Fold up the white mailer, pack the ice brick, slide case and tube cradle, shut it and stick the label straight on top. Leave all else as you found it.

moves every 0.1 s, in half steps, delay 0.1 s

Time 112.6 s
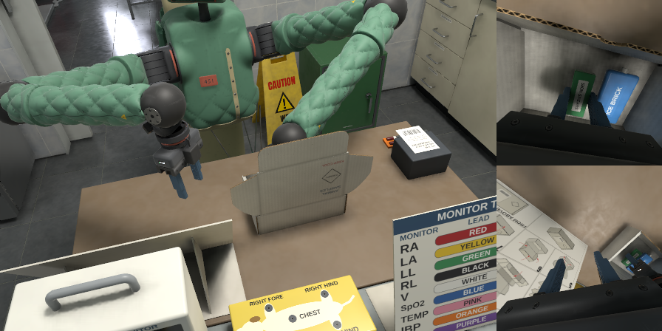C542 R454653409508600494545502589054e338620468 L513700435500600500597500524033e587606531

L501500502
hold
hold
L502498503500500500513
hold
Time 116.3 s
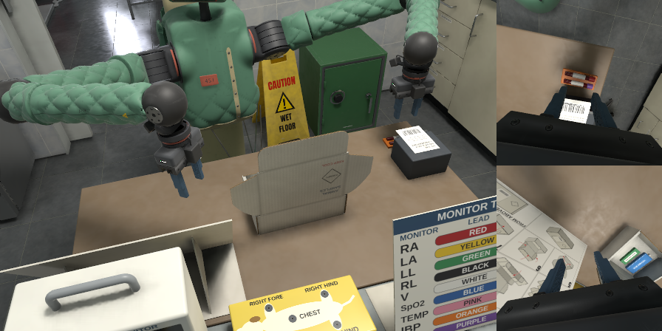C542 R454652409508600494545502590054e338620467 L605678499499600500599501517046e638628621

hold
hold
L500508500501500497540
L501522497501500497540
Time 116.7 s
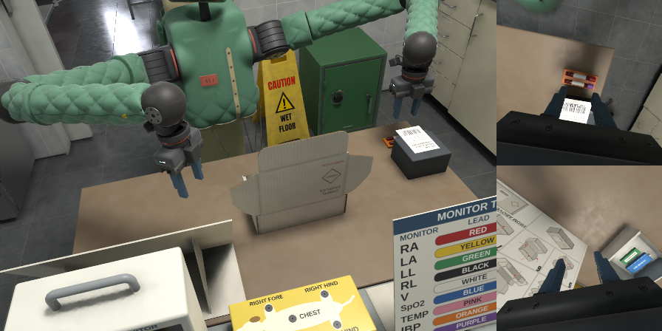C542 R454653409508600494545502589054e338620467 L605678499499600500599501517046e638628621

L499538498500500500540
L499546498500500500540
L498554501500500500525
L497552499
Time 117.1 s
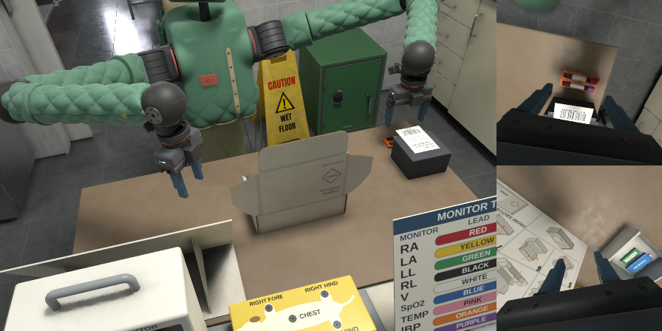C542 R454653409508600494545502589054e338620467 L606686498500600500599500517105e639631620

L497548499e506528484
L497544499
L498542501
L498536501
